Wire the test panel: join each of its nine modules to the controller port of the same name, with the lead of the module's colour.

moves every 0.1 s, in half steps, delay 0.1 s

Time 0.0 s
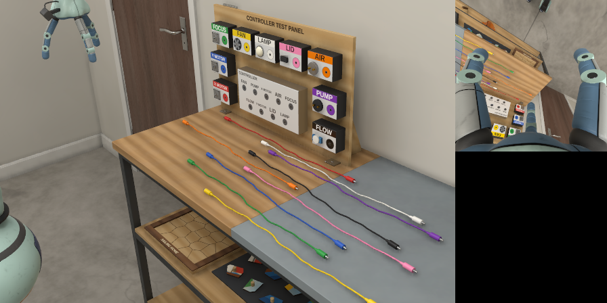C527 R397598592500600500439500579142t500418647i571541647m429541647e348534520

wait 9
Rt500501500i499499500
Rt500505500i493496501
Rt500523506i477487506
Rt500536507i474485505
Rt500533504i475485503
Rt500521501i477487500
Rt500512498i482490498
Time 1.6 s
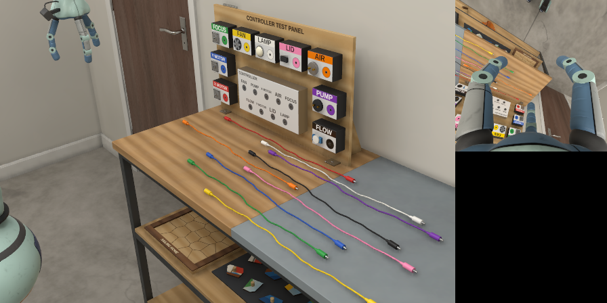C527 R397598592500600500439500579111t500447653i548528652m429541647e348534520

Rt500509497i487493496
Rt500510496i491495496
Rt500510495i494497497
Ri497498498
Rt500503498
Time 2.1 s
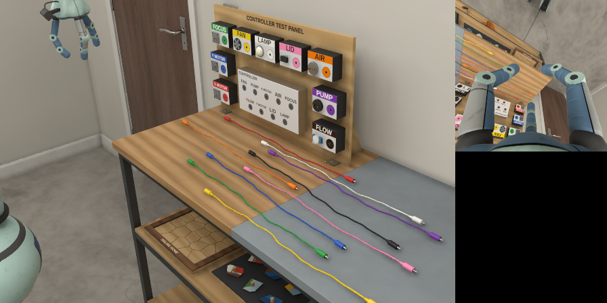C527 R397598592500600500439500579079t500469649i525515648m429541647e348534520

hold
R501502504
R504508528500502500500
R507518559500506500500
R509540586500510500500
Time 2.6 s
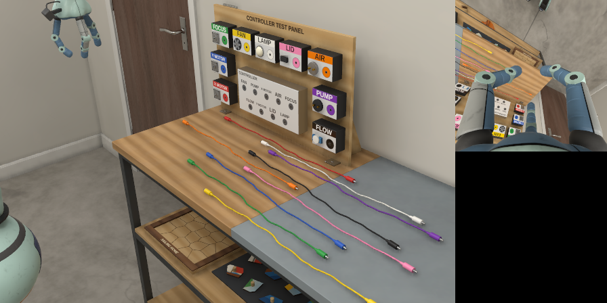C527 R398599596500600500440500580074t500473647i523513647m429541647e349534522

R508560601500510500500
R504578600500510500500
R498588594502510501500
R494598586502508501500
R494606580502508501500
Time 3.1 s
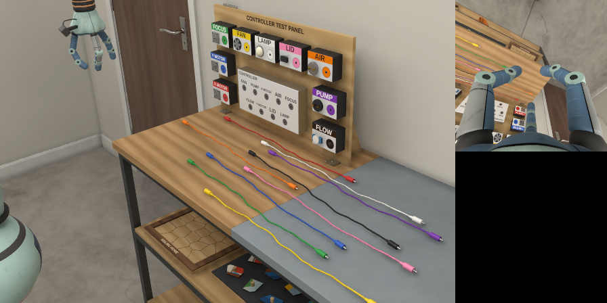C527 R399615619500600499447501585074t500473647i523513647m429541647e360539543

R492610573503508499500
R490606566503506499500
R491588550502504501500
R495564536502504501500
R498534518
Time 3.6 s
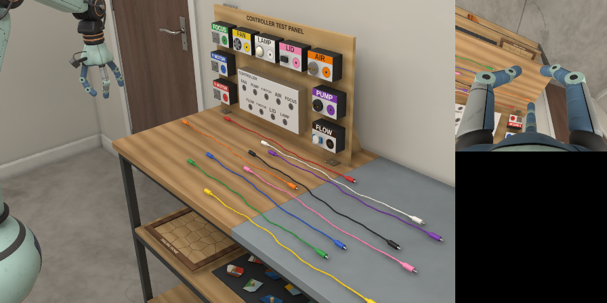C527 R397643638500600499452501588074t500473647i523513647m429541647e367549563

R499510504
hold
hold
B501500500
B507501500
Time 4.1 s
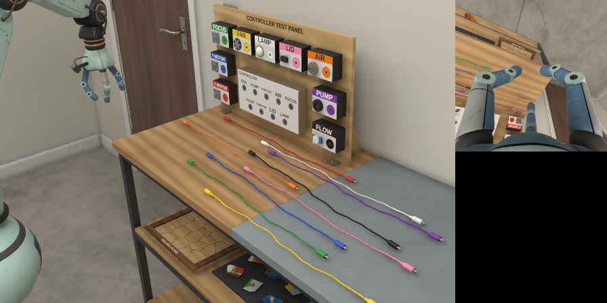C527 R397647640500600500453500588074t500473647i523513647m429541647e367550566

B519502500
R503504503500500500500 B532503500
B544504500
B553505499
B560505499
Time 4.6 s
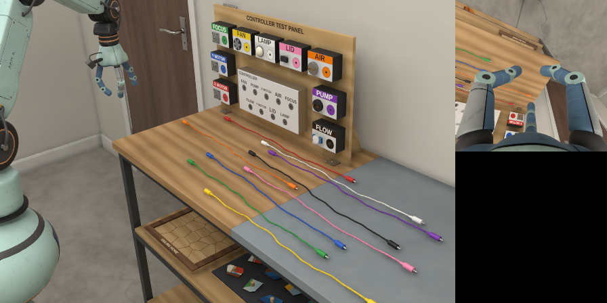C527 R408647651500600500453500588074t500473647i523513647m429541647e376550575

R501500503 B562506500
B560506500
B556505500
B549504500
B539504500
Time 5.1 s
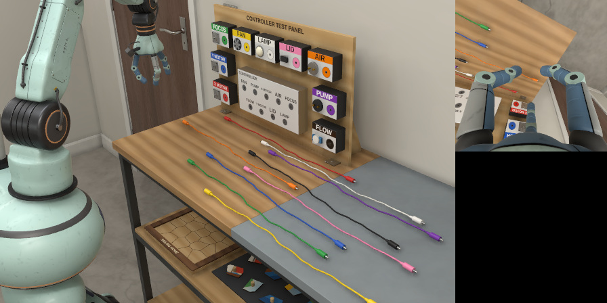C527 R432647673500600500453500588074t500473647i523513647m429541647e400550597

B528503499
B515501499
hold
hold
hold
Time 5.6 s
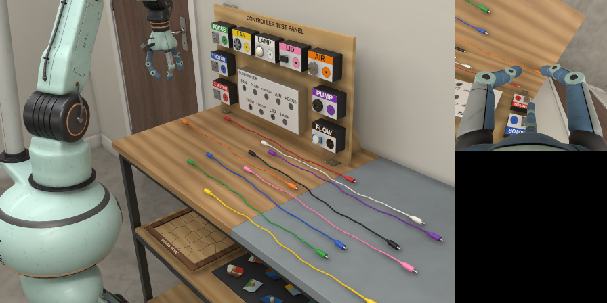C527 R440647680500600500453500588074t500473647i523513647m429541647e410550606

hold
hold
hold
hold
R517516507503500497500
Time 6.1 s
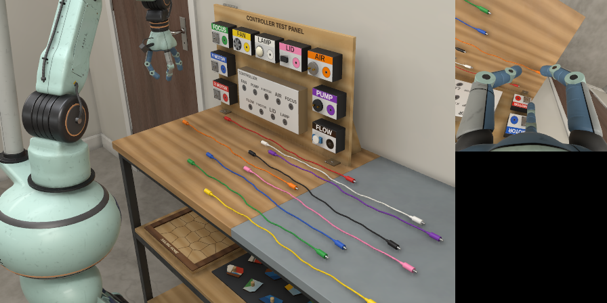C527 R440647680500600500453500588074t500473647i523513647m429541647e410550606

R535536515504502493500
R555556524507502492500
R567570527509502490500
R573574529510502488500
R572572531510502487500
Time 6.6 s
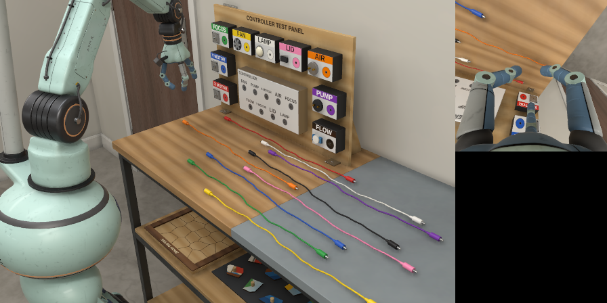C527 R453661685506600505455498589074t500473647i523513647m429541647e415556612

R572570531510502487500
R571564533510502488500
R562544530507502490500
R546524527
R524508516
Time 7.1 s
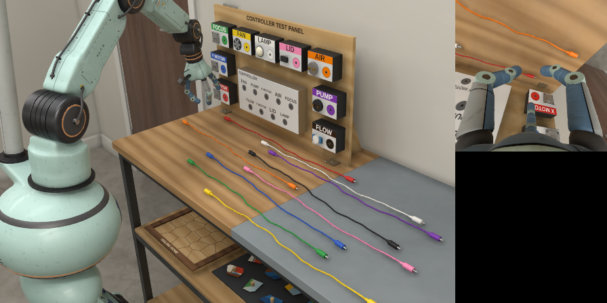C527 R471676694516598512456497590074t500473647i523513647m429541647e424569621

hold
hold
hold
hold
R503516503497500503500
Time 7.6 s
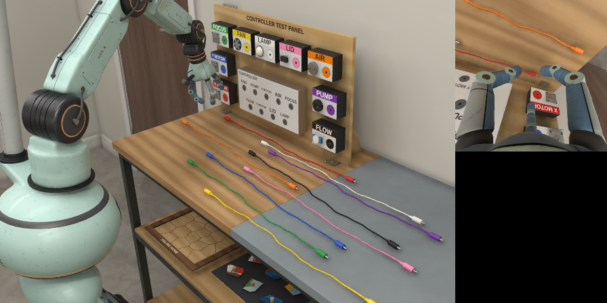C527 R473677695517598512456496590074t500473647i523513647m429541647e425571622

R507532504493500508500
R514548509492500512500
R515558511489500515500
R516566509488500517500
R516564509489500515500
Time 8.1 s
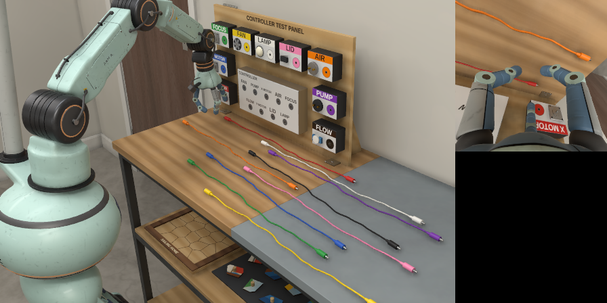C527 R475688696506600504456499590074t500473647i523513647m429541647e430582628

R514560509493500510500
R512552510
R512540508
R512528508
R508518507
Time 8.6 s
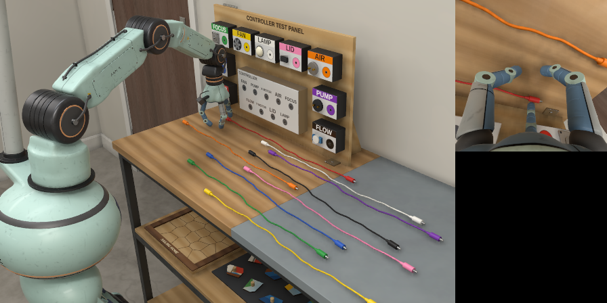C527 R479702699500600500456500590074t500473647i523513647m429541647e436601633

R503512503
R495506496
R488504490
R474504482
R463502472t500499501i502501501
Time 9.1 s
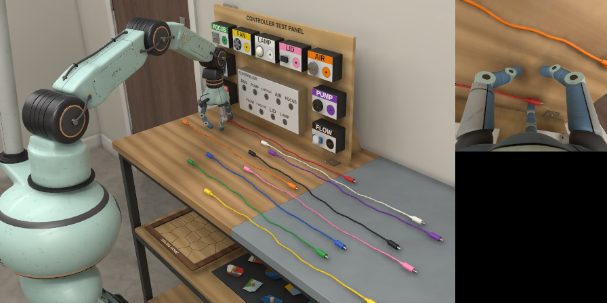C527 R478704698500600500456500590072t500474646i522513646m429541647e436602634

R459502470t500498501i504502501
R462504474t500496502i505502502
R478504485i506502502
R492504493
hold
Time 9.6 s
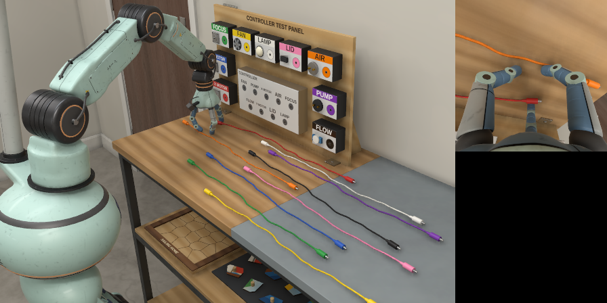C527 R470703692500600500456500590075t500473647i524514647m429541647e433592631

hold
hold
R499494497
R501480498
R498456499t500502499i497499499
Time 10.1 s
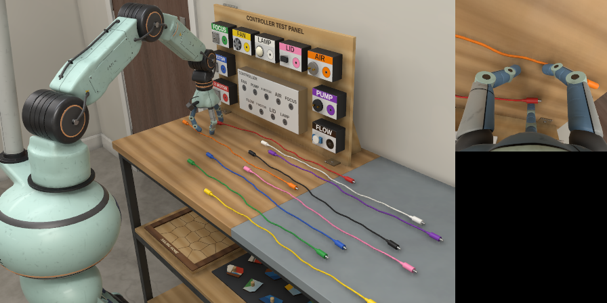C527 R470703692500600500456500590078t500471648i527515648m429541647e433591631

R493440496
R492452493
R495480496
hold
hold
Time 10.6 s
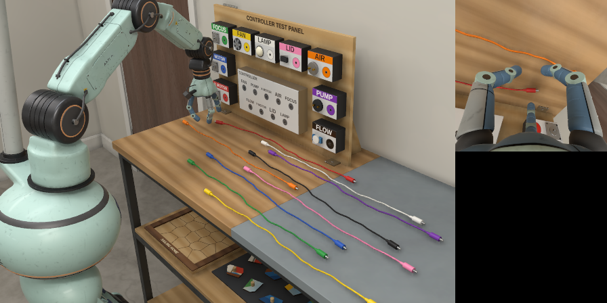C527 R469692691500600500456500590075t500473647i524514647m429541647e431583628

R500500500m504498500
Rm515491504
Rm525485506
Rm525485504
Rm526485501
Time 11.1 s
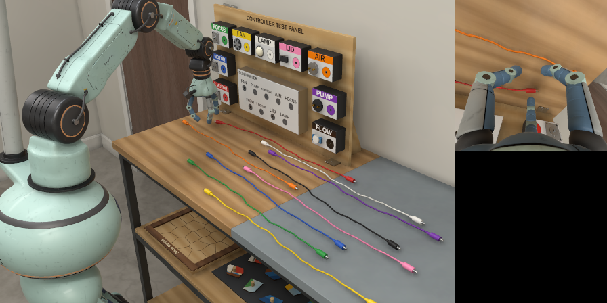C527 R469693691500600500456500590061t500473647i524514647m447530651e431584628

Rm520489499
Rm516491497
Rm511494496
Rm508496496
hold
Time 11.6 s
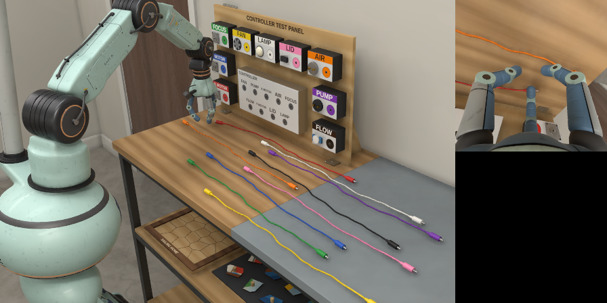C527 R469693691500600500456500590040t500473647i524514647m474515649e431584628

hold
R506492508501484498500t500492495i504502486m496502486
R513482519501466498500t500495490
R520474529501450498500t500496487i504502489
R527470536499438497500t500502491i497498496m503498496
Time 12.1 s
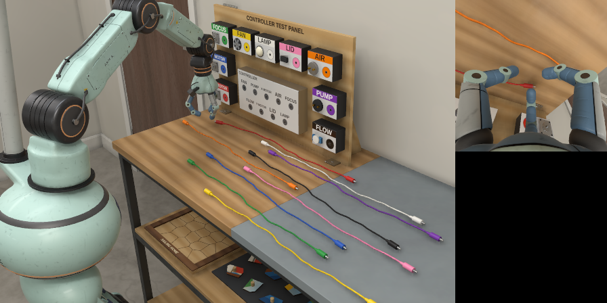C527 R471690694501600500441500581044t500469640i525514635m475514635e431584629

R528468538499434496500t500504495i494497499m506497499
R525468539501434496500t500505498i495497499m505497499
R526470537501434496500t500507499i495498500m505497500
R525476535501438496500t500508500i496498500m505497500
R518494524503454499500t500504500i496498500
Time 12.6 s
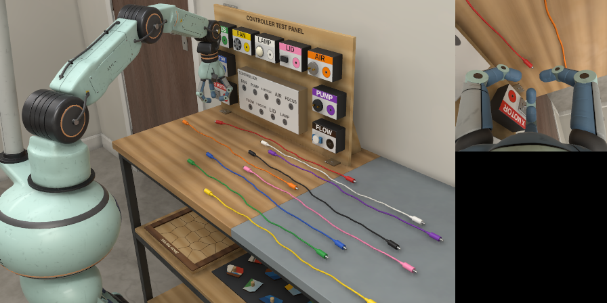C527 R478681704504600501405503532030t500476633i520512633m480511633e432592632

R508510513502474501500t500503500
R505510506t500500499i497498498m503498498
R502506501501498498500t500505497i492495495m508495495
Rt500501499i498498499m502499498
R500500500500500500500t500504498i494497497m505497497
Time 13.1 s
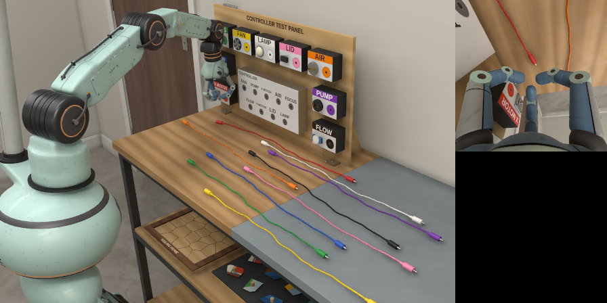C527 R480682707504600503401503515016t500482631i513507630m488507630e433598634

Rt500499502i504503503m495503503
hold
R502502501
R505520497500502500500
R512544495501504498500
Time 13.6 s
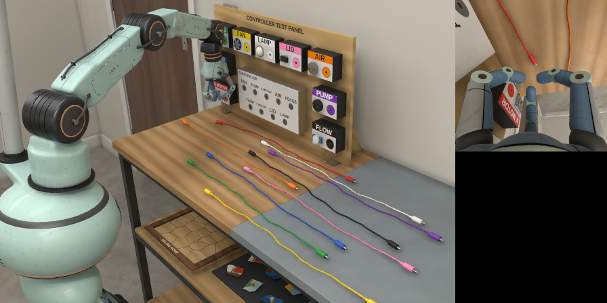C527 R480683707504600503401503515021t500481632i516510632m484509632e433598634

R519570493501506498500
R519584491503508499500
R512576495
R504560499
R500540500
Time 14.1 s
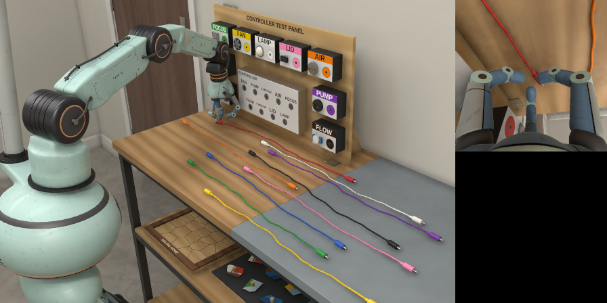C527 R484702705505600503402504519022t500481633i516510632m483510633e436608635

R500526500
R500516500
R500510500
hold
hold
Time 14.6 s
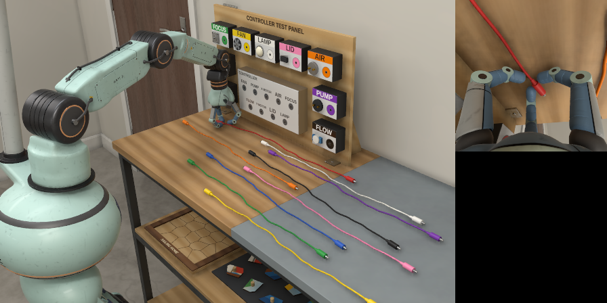C527 R484707705505600504402504519022t500481633i516510632m483510633e437612636

Rt500506500i496497500m504498500
hold
Rt500505500i496497500m504497500
Rt500504500i496498500m504497500
Rt500504500i500501500m500500499
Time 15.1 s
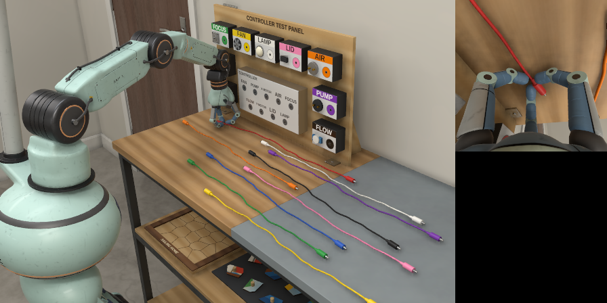C527 R484707705505600504402504519013t500487633i513507633m486508633e437612636

Rt500504500i501501500
R500502500t500505500
Rt500505500m500501500
Rt500505500
Rt500506499
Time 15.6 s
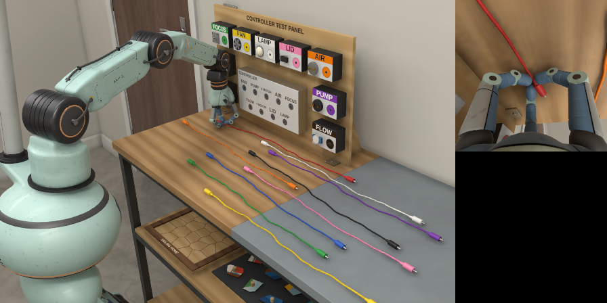C527 R484707705505600504402504519009t500493633i513508633m486508632e437612636

Rt500506499
Rt500507494i490494494m510495494
Rt500513488i481488485m519489485
Rt500518482i475484476m524486478
Rt500514488i480487483m517490486
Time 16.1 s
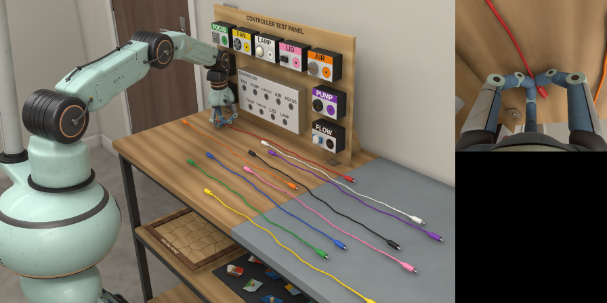C527 R484707705505600504402504519001t500498632i511508631m491505630e437612636

Rt500512491i484489487m514492489
hold
Rm514492488
Ri483488486
hold
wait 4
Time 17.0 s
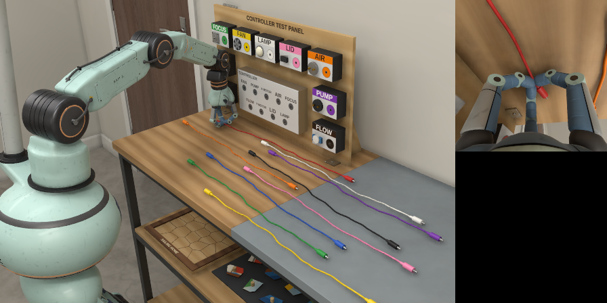C527 R484707705505600504402504519000t500499631i510508631m491505630e437612636

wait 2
R500484500
R501466498500502500500
R504450487501512503500
R510442474503526505500
R516446461505542506500
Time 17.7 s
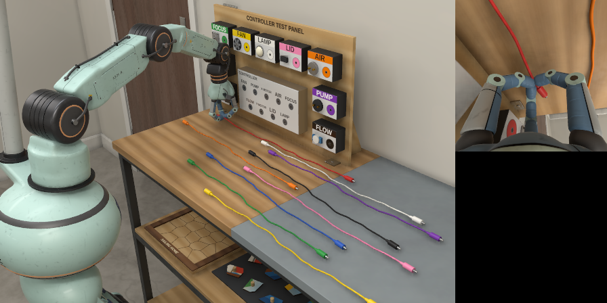C527 R485699704504600504403503526000t500499631i510508632m491505630e437607634

R519456452506556506500
R522464444508564509500
R525468439508566509500t500514488i481487483m517490485
R526470437508568507500t500516486i479486480m519489482
R523470438509568505500t500517485i478485478m521488480
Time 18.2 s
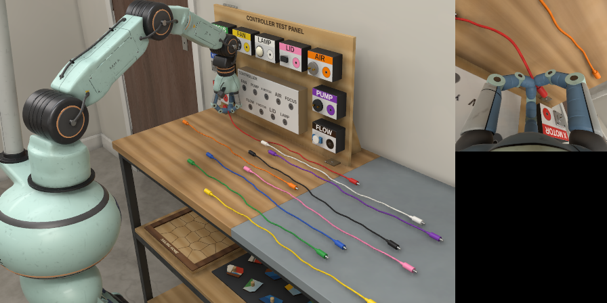C527 R491688689502599510432494573000t500499631i510508631m492505631e440588624

R523472440511568504500
R523472440512568502500
R523470438511568499500i478484478
R523470438511568499500t500517485
R523472440509568497500
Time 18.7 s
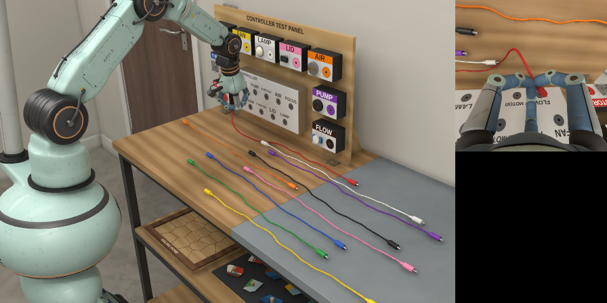C527 R497680673510598518490483598000t500500631i509508631m492505631e439572612

R524472445509566497500
R529478455508558496500
R532486470506548495500
R532496491503530497500t500516486i479485480m519488481
R531504510503512499500t500513490i483487485m515491487
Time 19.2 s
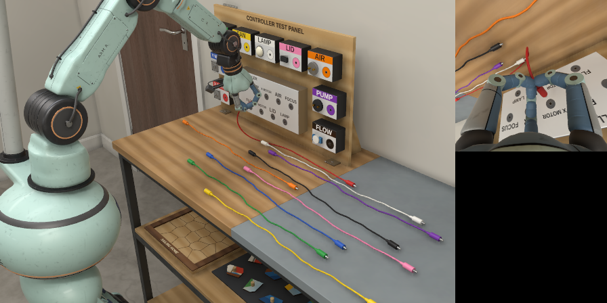C527 R504675661522596518537475589000t500500631i509508632m492505631e437563604

R517506512t500512490i483488486
hold
Ri483488485
R500500500
R501498503
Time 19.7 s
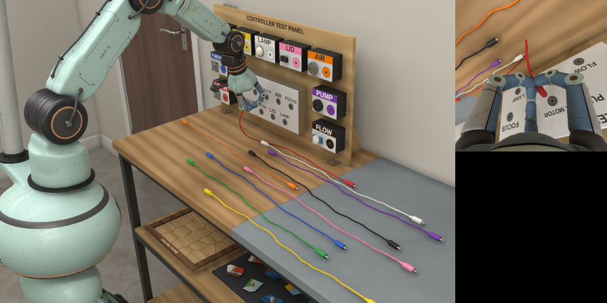C527 R508675662524596517542474587000t500499632i510508632m492505631e439566605

R505492510496502505500
R509486518493504508500
R507488517495502509500
R507492513496502505500
R508498507
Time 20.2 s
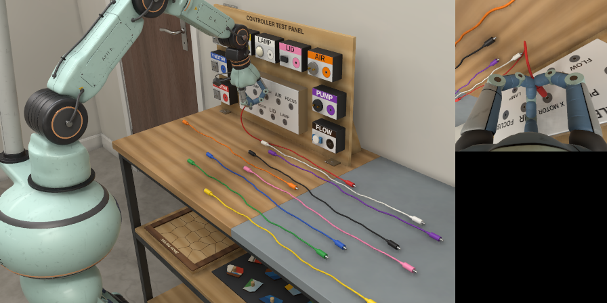C527 R509673665519597514545479587000t500499632i510508632m492505631e440569607

R511504505
R511506504
R510506503
R510504503
R508502502
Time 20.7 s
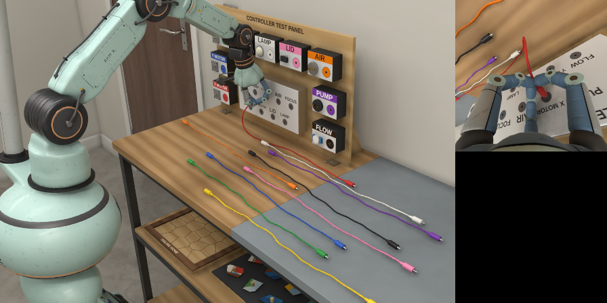C527 R512674667519597513545480587000t500499632i510508632m492505631e442572608

R507500504
R508498507t500515487i481487482m517490484
R508496507506504495500t500516486i479486480m519489482
R509492505511508491500t500518484i477485477m521488479
R511490505514512488500
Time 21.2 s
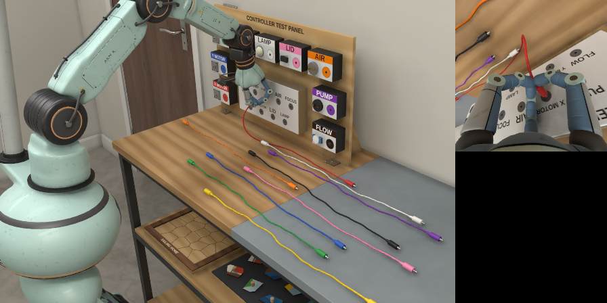C527 R513674667520597514546478586000t500499632i510507632m492504631e443572608

R515492507514512488500i477485477
R516492509514510490500
R517494512511508491500
Rm520489478
hold
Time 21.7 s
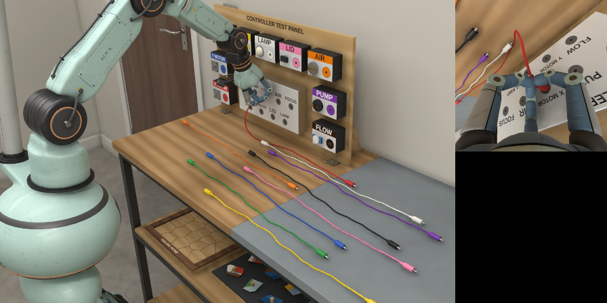C527 R515672668530593522551464578000t500499631i509507632m493503631e440568606

hold
hold
R509498505t500516486i479486479m518491481
R505498504501502498500t500503494i489492490m508496491
Rt500488500i502500498m495503499
R504498501t500483502i507503500m490507501
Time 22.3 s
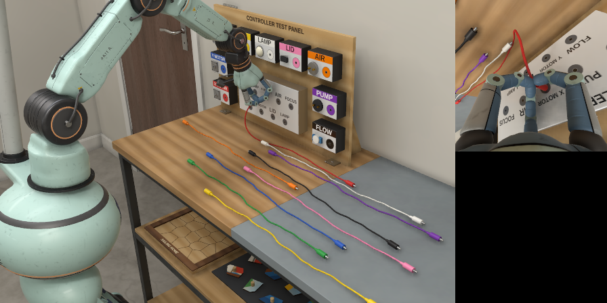C527 R515672668532592522551463578000t500497631i510506632m493502631e440568606

R501496498t500483502i506506501
R495494496t500487502i505505502
R488488492t500497500i502502501
R481480486500498500500t500501500
R474474477499492502500t500503500i499499500
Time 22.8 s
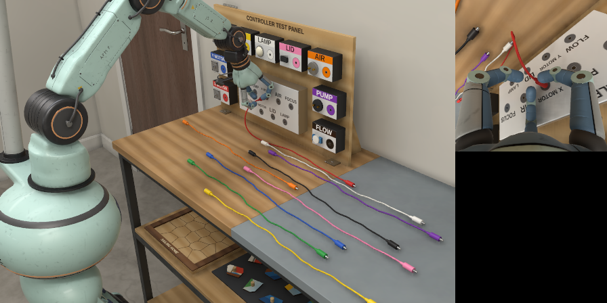C527 R514670667532592523551463578024t500479633i517510633m484509632e439566605

R470472470497482503500
R477484468494466506500
R485498466491452510500
R497512468489440509500
R503518470487432508500
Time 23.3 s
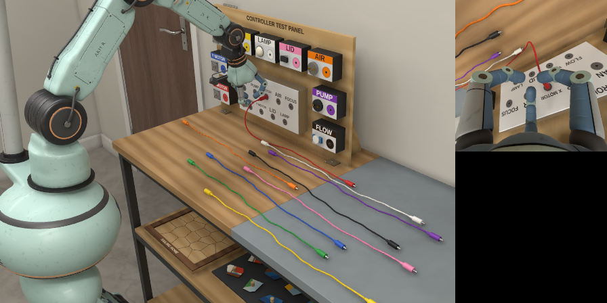C527 R507666659520595525527470591022t500481633i516509633m483509632e436560599

R505522472483430507500
R505522472484430505500
R503524471482430503500
R503524471483430501500
R502522473484432497500
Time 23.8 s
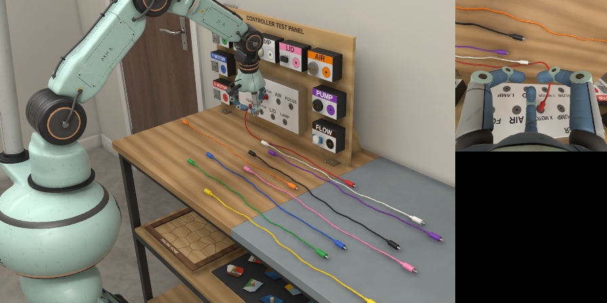C527 R508672651501598518472483594022t500481633i516509633m483509632e444566599

R500522473483432495500
R500524473483432493500
R501528475485436493500
R502530482491456495500
R499530489495474496500
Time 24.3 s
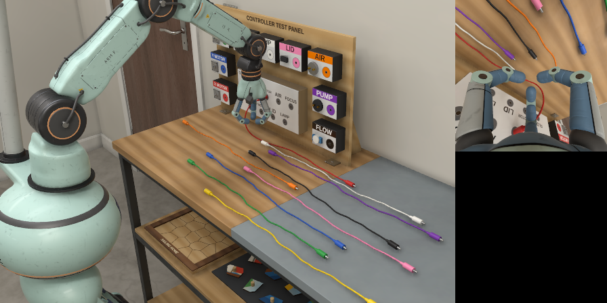C527 R508679643499600503420497560022t500481633i516509633m483509632e447571601

R500520494496488499500
hold
R500500500
hold
R500504500
R501522496501500498500
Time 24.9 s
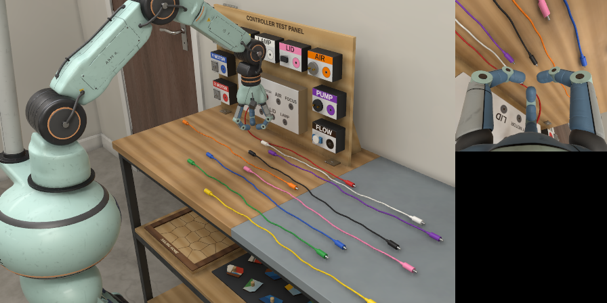C527 R508683642500600500414500550022t500481633i516509633m483509632e448572602

R505544491
R507568485
R507584483500502500500
R505576491
R503560497
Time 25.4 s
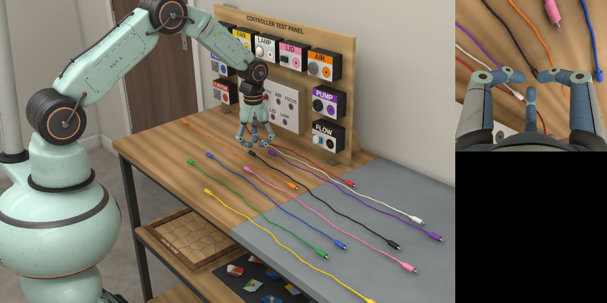C527 R509699639500600500414500551022t500481633i516509633m483509632e452579603

R500540500
R500528500
R500516500
R500506500
hold
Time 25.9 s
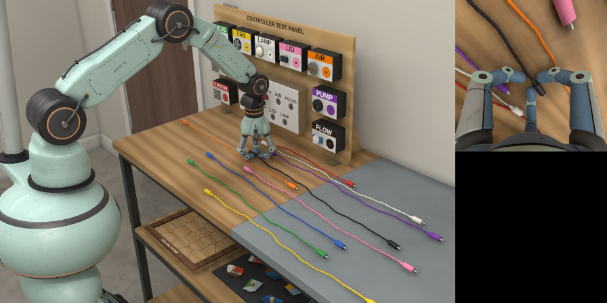C527 R509707639500600500414500551022t500481632i516509632m483509632e455585605

R500504500
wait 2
Rt500504500i496498500m504498500
hold
Rt500504500
Rt500503501i496498501m504498501
Rt500503501i501500501m499500501
